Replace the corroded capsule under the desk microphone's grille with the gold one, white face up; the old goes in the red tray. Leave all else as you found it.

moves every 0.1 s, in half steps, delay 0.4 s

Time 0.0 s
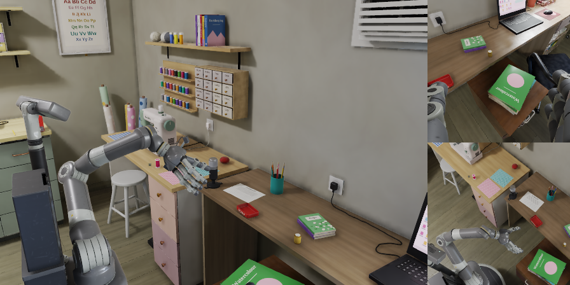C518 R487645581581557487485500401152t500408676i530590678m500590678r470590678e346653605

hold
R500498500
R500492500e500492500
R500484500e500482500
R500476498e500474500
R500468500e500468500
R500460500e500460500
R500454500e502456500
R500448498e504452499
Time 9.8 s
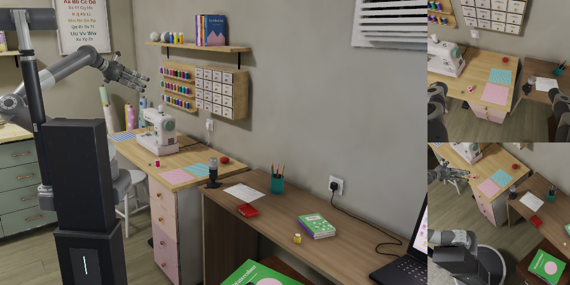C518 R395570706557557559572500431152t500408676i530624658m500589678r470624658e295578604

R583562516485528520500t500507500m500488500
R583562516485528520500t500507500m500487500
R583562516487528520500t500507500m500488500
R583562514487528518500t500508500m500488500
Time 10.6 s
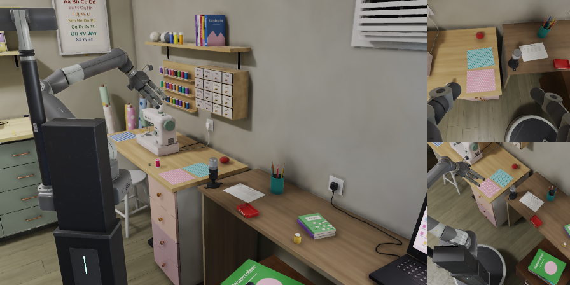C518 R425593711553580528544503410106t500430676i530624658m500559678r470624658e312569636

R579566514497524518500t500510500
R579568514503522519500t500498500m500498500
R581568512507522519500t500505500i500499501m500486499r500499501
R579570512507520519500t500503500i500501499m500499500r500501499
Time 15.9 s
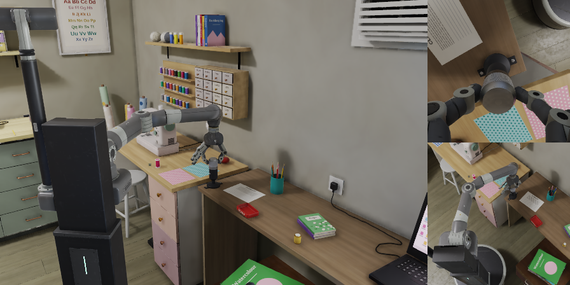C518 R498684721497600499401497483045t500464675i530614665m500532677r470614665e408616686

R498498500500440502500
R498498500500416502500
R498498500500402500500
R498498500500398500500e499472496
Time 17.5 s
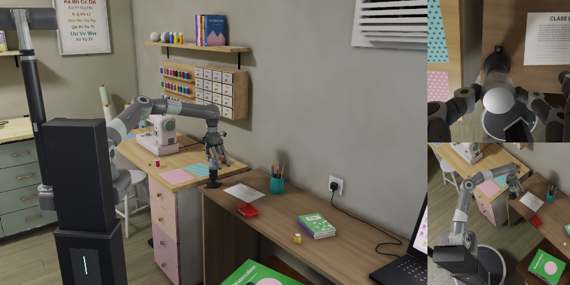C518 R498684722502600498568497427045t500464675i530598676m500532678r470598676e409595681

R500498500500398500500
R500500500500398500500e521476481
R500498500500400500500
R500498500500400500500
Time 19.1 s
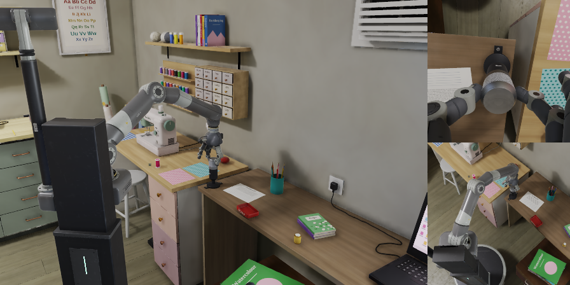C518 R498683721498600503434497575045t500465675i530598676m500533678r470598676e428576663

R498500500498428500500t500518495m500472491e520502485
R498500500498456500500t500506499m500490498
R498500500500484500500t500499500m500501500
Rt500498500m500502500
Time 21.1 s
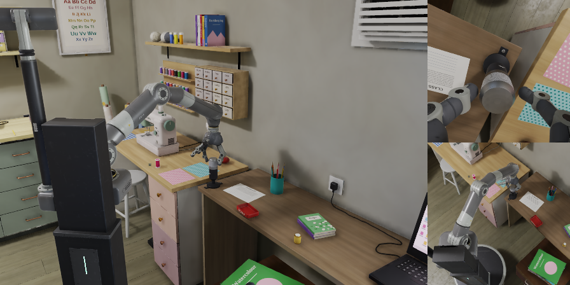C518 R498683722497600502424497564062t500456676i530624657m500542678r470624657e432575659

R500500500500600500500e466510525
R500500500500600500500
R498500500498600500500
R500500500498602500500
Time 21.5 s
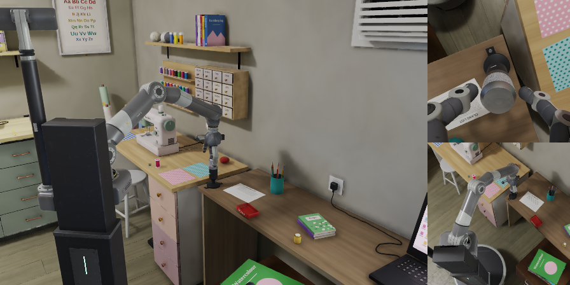C518 R498683722499600503491497600062t500456676i530624657m500542678r470624657e427575663

R500500500500600498500
R500498500500600498500
R500500500500600500500
R500500500500600500500
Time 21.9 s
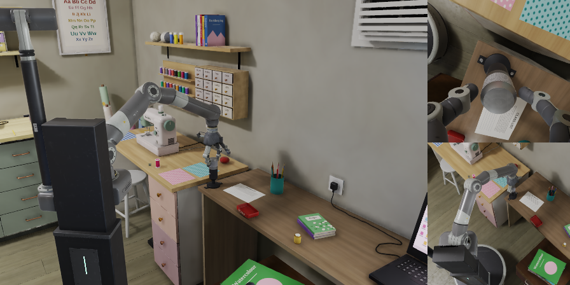C518 R498683722501600502563497578062t500456676i530624657m500542678r470624657e421578668

R500502498500600500500
R500500500500602500500e481532521
R500500500500602500500
R500500502500600500500
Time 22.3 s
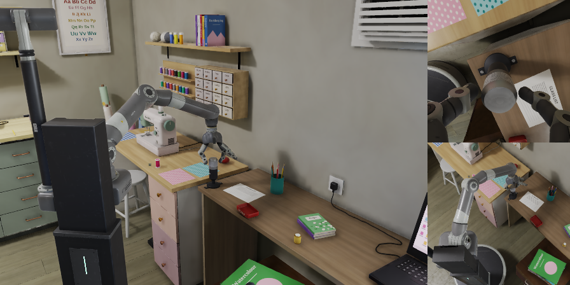C518 R498683722503600500599497511062t500456676i530624657m500542678r470624657e416582673

R498500500500600500500
R500500498500600500500
R500502500500600500500e492538515
R500500500500600500500
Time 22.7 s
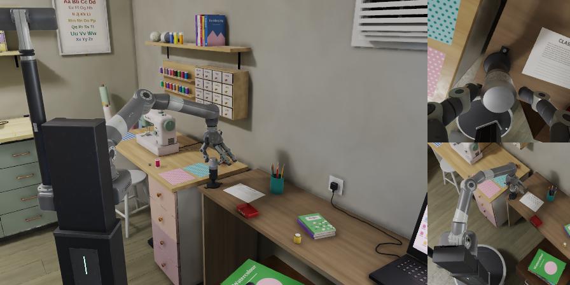C518 R498683721502600498578497438062t500456676i530624657m500542678r470624657e412589678

R500500500500600500500
R500500498500600500500
R500502500500600500500
R500500502500600500500
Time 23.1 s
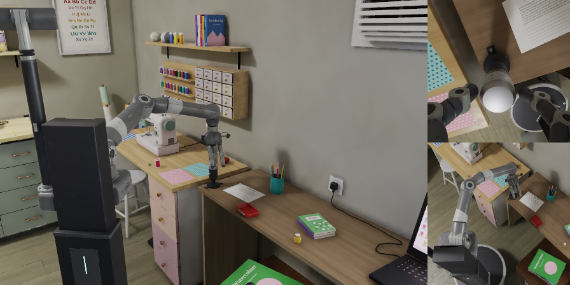C518 R498683721500600497512497401062t500456676i530624657m500542678r470624657e410596681

R498500500500600500500e494540511
R498500498500588500500
R500502500500572500500t500504500m500496500
R502500500500544500500t500512500m500488500e502518502
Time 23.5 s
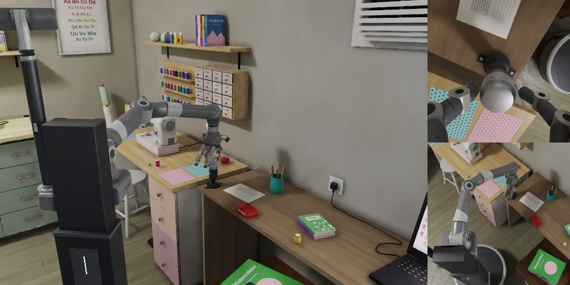C518 R498683721498600498447497415062t500456676i530624657m500542678r470624657e409602683

R500500500500518500500t500512500m500488500
Rt500503500m500496500
R498500500t500509497i500496503m500488496r500496503
Rt500518495i500493506m500474491r500493506
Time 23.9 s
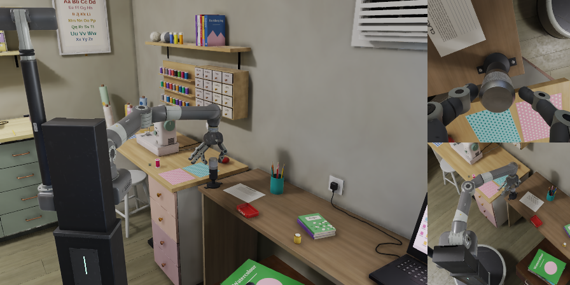C518 R497683722498600499405497470062t500456676i530624657m500542678r470624657e408609685

Rt500524492i500492506m500467487r500492506
Ri500492506r500492506
Rt500526492i500492506m500466487r500492506
Ri500492505r500492505
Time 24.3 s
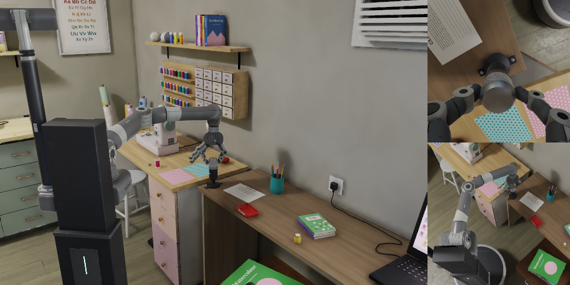C518 R498683721497600500401497484047t500462676i530623658m500533678r470623658e408611685

Ri500492505r500492505
R498498500500494502500i500492505r500492505
R498498500500470502500i500492505r500492505
R498498500500440500500i500492505r500492505
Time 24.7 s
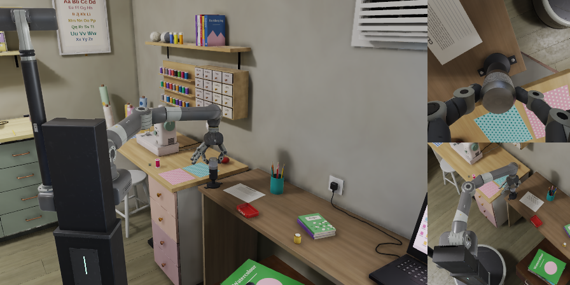C518 R498683721497600500401497484044t500464675i530614665m500531677r470614665e408611685

R498498500500418500500i500491504r500491504
R498498500500404500500e503472494
R498498500500398500500
R498498500500396500500
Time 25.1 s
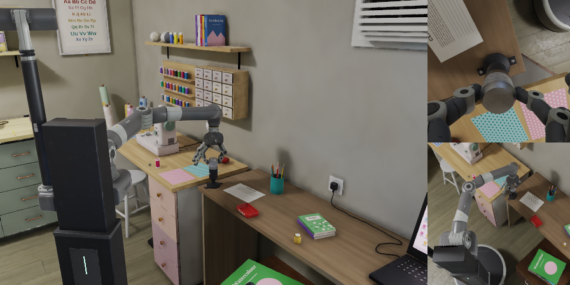C518 R498683721497600499403497474044t500464675i530604672m500531677r470604672e409610685

R498498500500396500500e503472494
R498498500500396500500
R498498500500398500500
R498498500500398500500
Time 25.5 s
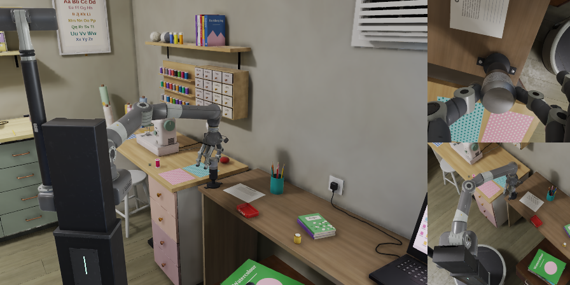C518 R498683721499600497442497419044t500464675i530595676m500532677r470595676e409604683

R498498500500398500500
R498498500500398500500
R498498500500398500500e508470487
R498498500500398500500
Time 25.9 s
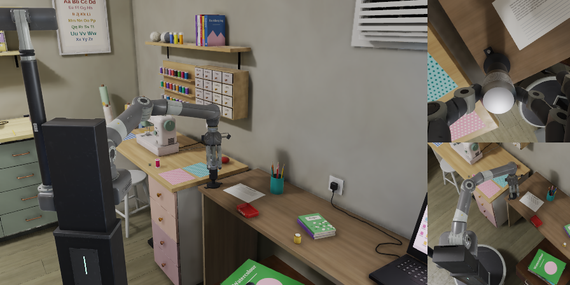C518 R498683721501600497516497401044t500464675i530595676m500532677r470595676e410597682

R500498500500398500500
R500498500500398500500
R500498500500398500500
R498498500500398500500
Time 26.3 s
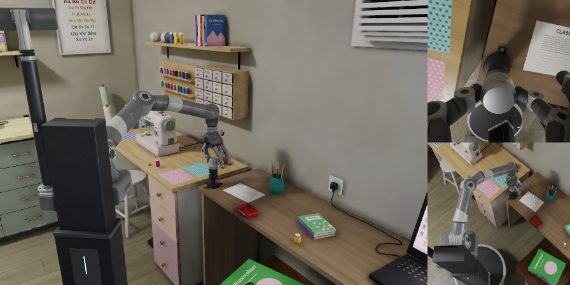C518 R498683721502600498581497441044t500465675i530595676m500532677r470595676e411590678

R498498500500398500500e519478481
R500498500500398500500
R500498500500400500500
R498498500500400502500
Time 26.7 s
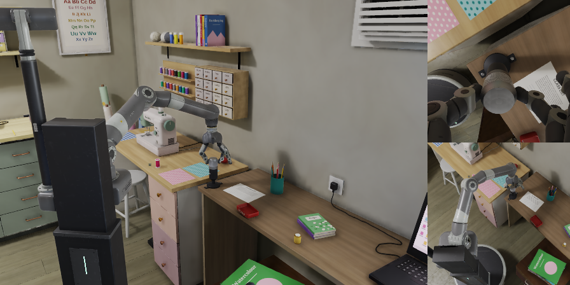C518 R498683722503600500599497515044t500465675i530595676m500532677r470595676e415583674

R498498500500398502500
R498498500500398500500
R498498500500400500500
R498498500500400500500e522496485
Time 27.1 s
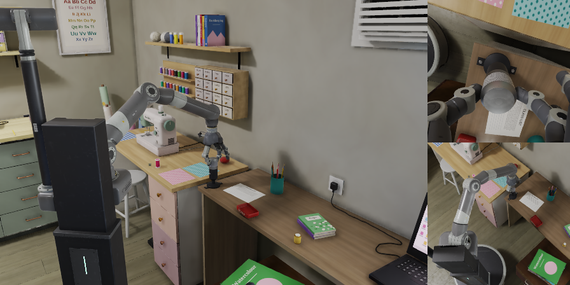C518 R498683722502600503560497580044t500465675i530595676m500532677r470595676e420578669

R498498500500398500500
R498498500500400500500
R498498500500400500500
R498498500500398500500
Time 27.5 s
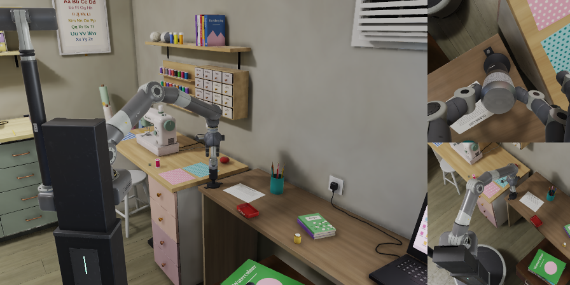C518 R498683722500600503495497600044t500465675i530595676m500532677r470595676e426575663

R498498500500400500500
R498498500500402500500
R498498500500412500500
R498498500500428500500t500519495m500473491
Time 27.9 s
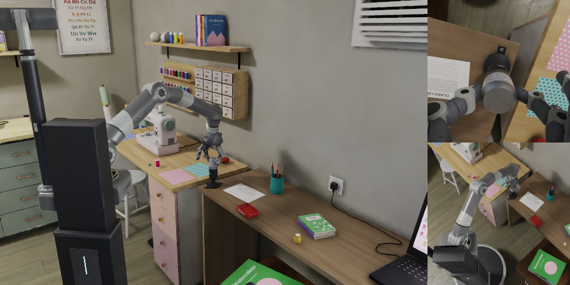C518 R498683722498600502427497568044t500465675i530595676m500532677r470595676e432575660

R498498500500456500500t500506499m500490498
R498498500500484500500t500499500m500501500e509502493
R498500500t500498500m500502500
Rt500498500m500503500
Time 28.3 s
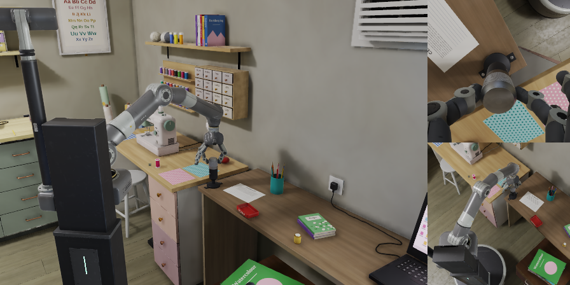C518 R498683722497600500400497499044t500465675i530595676m500532677r470595676e436575656

Rt500497500m500504500
Rt500494500i500514493m500507500r500514493
Rt500493500i500520489r500520489
R500500498500506500500t500496500
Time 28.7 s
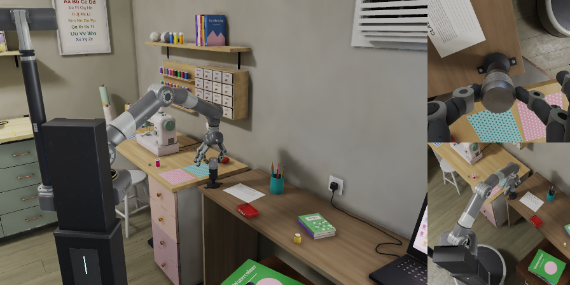C518 R498683722497600500404497471049t500462676i530595676m500534678r470595676e438576654

R500500500500532500500t500499500i500515490r500515490
R500500500500562500500i500512491r500512491
R500500500500584500500
R500498500500596500500i500504497r500504497
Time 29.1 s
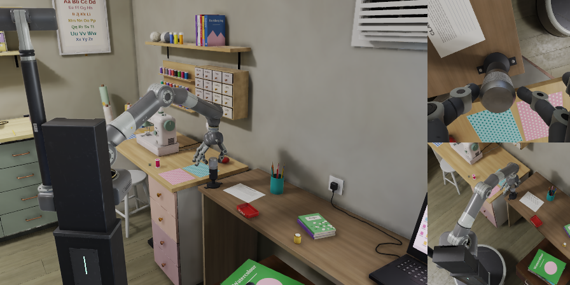C518 R498683722497600500404497472059t500457676i530606670m500540678r470606670e438576654

R500498500500600500500i500503497r500503497
R500500500500600500500i500502498r500502498
R500500500500602500500
R500498500500602500500
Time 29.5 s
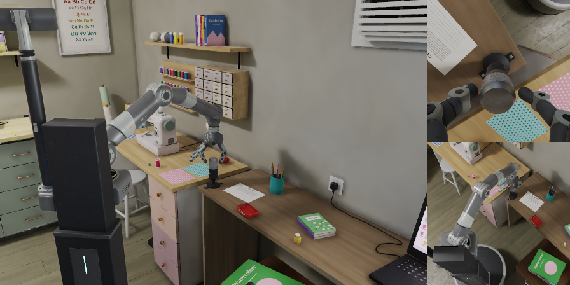C518 R498683721497600501401497514062t500456676i530622659m500541678r470622659e436575656

R500498502500600500500
R500500500500600500500
R500502498500600500500
R500500500500600500500e470508526
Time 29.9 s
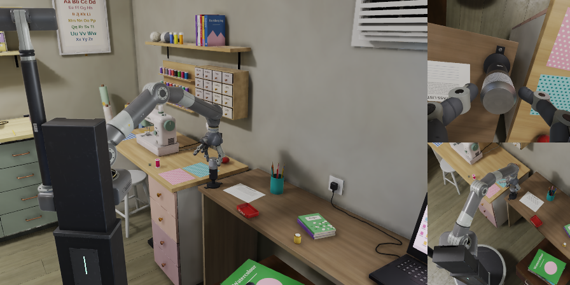C518 R498683722498600503439497579062t500456676i530624657m500541678r470625657e432575659

R500500500500600500500
R498500500500600500500
R500500500500602500500
R500500500500602500500
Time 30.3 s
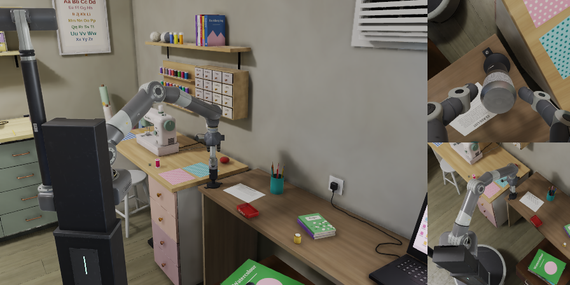C518 R498683722500600503512497599062t500456676i530625657m500541678r470625657e426575663

R500500500500600500500
R500498500500600500500
R500500500500600500500e476530525
R498502500500600500500
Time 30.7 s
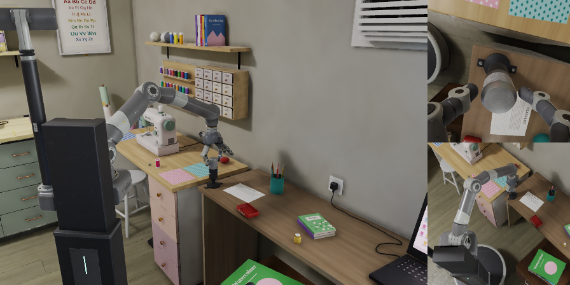C518 R498683721502600502578497562062t500456676i530625657m500541678r470625657e420578669

R498502500500600500500
R500498498500600500500
R500500500500600500500
R500502502500600500500
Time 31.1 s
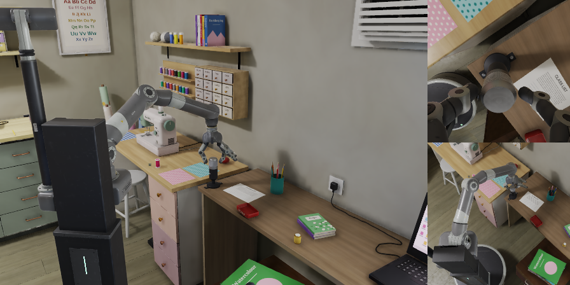C518 R498683721503600500599497489062t500456676i530625657m500541678r470625657e415583674

R500500502500600500500
R500500498500602500500e491536517
R500500498500600500500
R500500500500600500500
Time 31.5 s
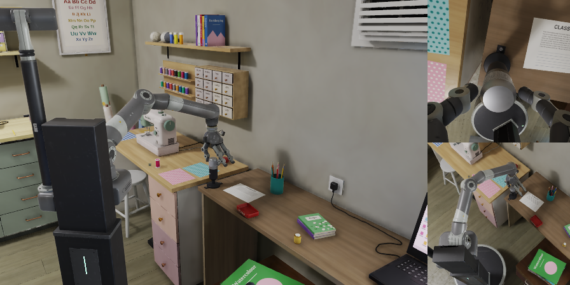C518 R498683721502600498563497423062t500456676i530625657m500541678r470625657e412589678

R500500500500600500500
R500500500500600500500
R500502500500600500500
R500502500500598500500e495534509
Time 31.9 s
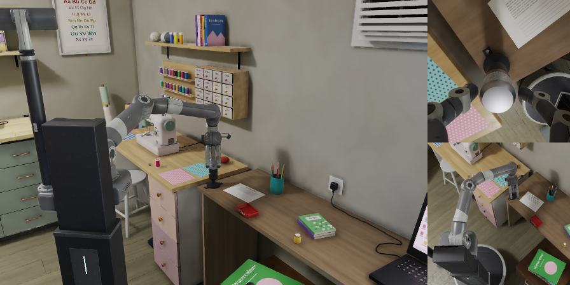C518 R498683721500600497491497400062t500456676i530625657m500541678r470625657e410596681

R500500500500586500500
R498500500500570500500t500505500m500495500
R500500500500542500500t500512500m500488500
R500500498500516500500t500512500
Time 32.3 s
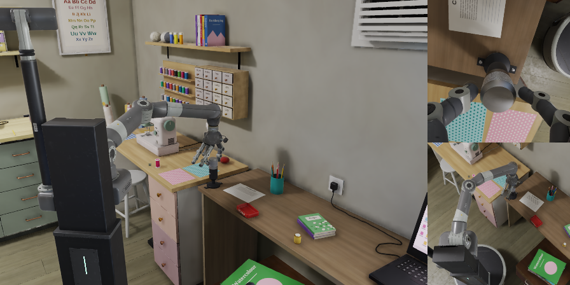C518 R498683722498600498430497428062t500456676i530625657m500541678r470625657e409602683

Rt500503499m500496499
Rt500509497i500495504m500487496r500495504
Rt500519494i500493506m500473490r500493506
Rt500524493i500493506m500467488r500493506
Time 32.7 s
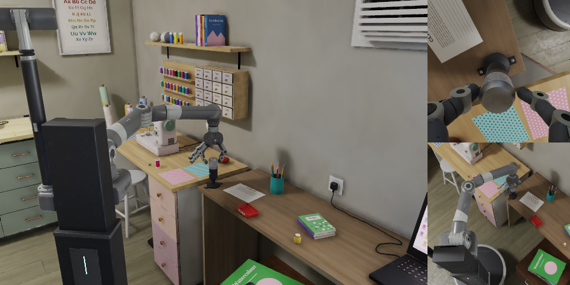C518 R497683722498600499402497482054t500460676i530625657m500537678r470625657e408607684

R500498500i500492506m500469488r500492506
Rt500525493i500492506m500467488r500492506
Ri500492506r500492506
Ri500492505m500466488r500492505
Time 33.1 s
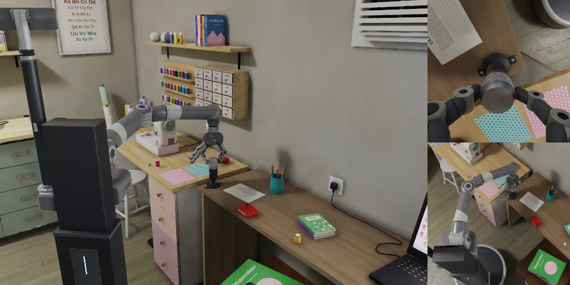C518 R498683721497600499401497484046t500462676i530622659m500532677r470622659e408608684

Ri500492505r500492505
Ri500493504r500492504
R498498500500482500500i500492504m500466487r500492504
R498498500500452500500
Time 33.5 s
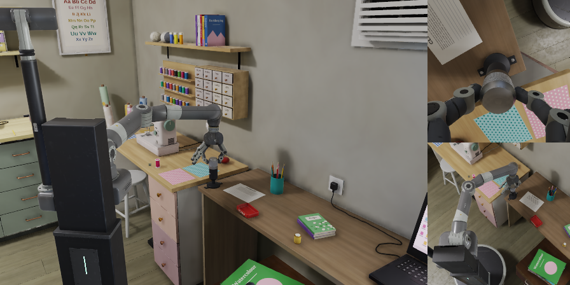C518 R498683722497600499401497484045t500464675i530612667m500531677r470612667e408608684

R500498500500424500500i500495503r500493503
R500498500500408500500i500495502e505474493
R500498500500400500500
R498498500500398500500
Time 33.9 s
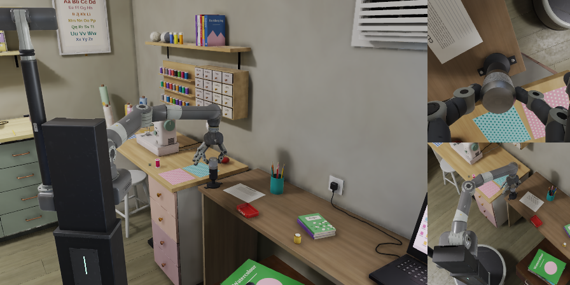C518 R498683722497600499402497482045t500464675i530604672m500532677r470603672e408607684

R498498500500398500500e503472492
R500498500500398500500
R500498500500400500500
R498498500500400500500
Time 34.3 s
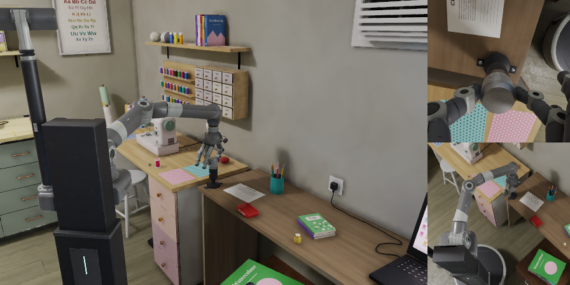C518 R498683721498600498436497423044t500464675i530595676m500532677r470595676e410601683

R498498500500398500500
R500498500500398500500e508472487
R500498500500398500500
R498498500500400500500
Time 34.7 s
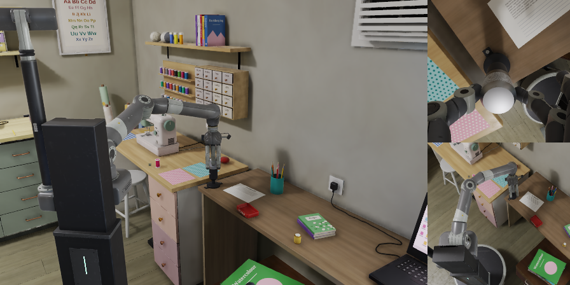C518 R498683721500600497509497400044t500464675i530595676m500532677r470595676e411595680

R498498500500400500500
R500498500500398500500
R498498500500398502500
R498498500500400502500e519478481
